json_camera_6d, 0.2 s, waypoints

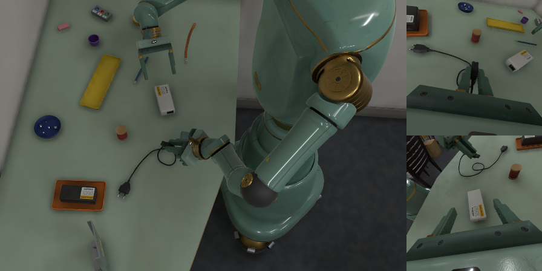R -147 -210 1775, 19 97 16, -97 21 -13, 85. L -102 33 1673, -74 -4 68, 44 -78 44, 17. Base. Camera 1551, 2 -49 -87
{"right": {"position": [-0.147, -0.210, 1.775], "rotation": [0.163, 0.129, -0.978, -0.968, 0.213, -0.133], "gripper": 0.085}, "left": {"position": [-0.102, 0.033, 1.673], "rotation": [-0.516, -0.619, -0.592, 0.440, -0.784, 0.437], "gripper": 0.017}, "base": [0.000, 0.000, 0.000]}

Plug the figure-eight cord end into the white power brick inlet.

{"right": {"position": [-0.147, -0.211, 1.775], "rotation": [0.163, 0.128, -0.978, -0.968, 0.213, -0.133], "gripper": 0.085}, "left": {"position": [-0.102, 0.017, 1.682], "rotation": [-0.467, -0.685, -0.559, 0.575, -0.715, 0.397], "gripper": 0.000}, "base": [0.000, 0.000, 0.000]}
